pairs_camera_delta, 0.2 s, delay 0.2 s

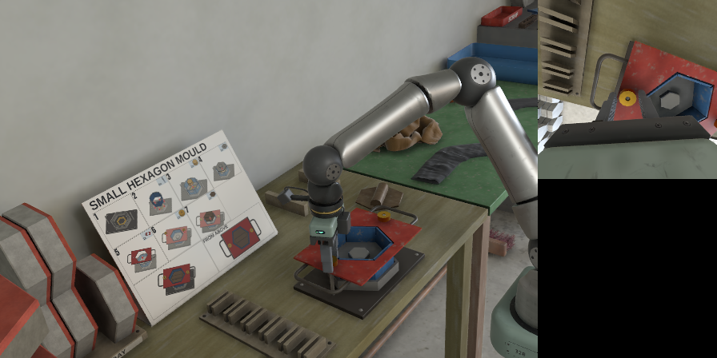R 129 169 1279, 11 88 47, 30 -48 82, 39. Base. Camera 1660, -11 -88 -46

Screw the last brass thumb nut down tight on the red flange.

position x=+0 y=-1 z=+1 rotation rx=-3.2 ry=-24.6 rz=-12.9 | base forward=+0 left=+0 turn_left=+0.0
